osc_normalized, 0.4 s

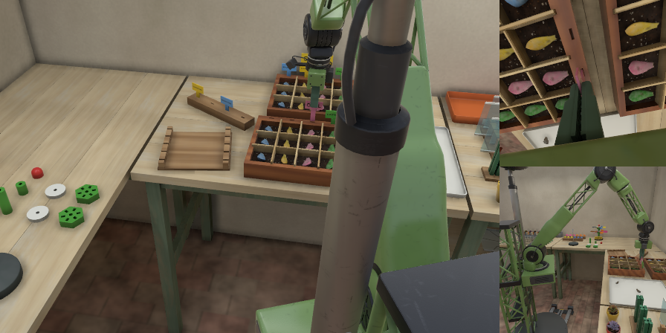R 831 -115 100, 1 0 -100, 92 -40 0, 2. Base. Camera -363 368 831, 78 -19 -60, -23 -97 1

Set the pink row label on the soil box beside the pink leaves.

[-0.002, 0.000, -0.114, 0.000, 0.000, 0.000, 1.00, 0.000, 0.000, 0.000]
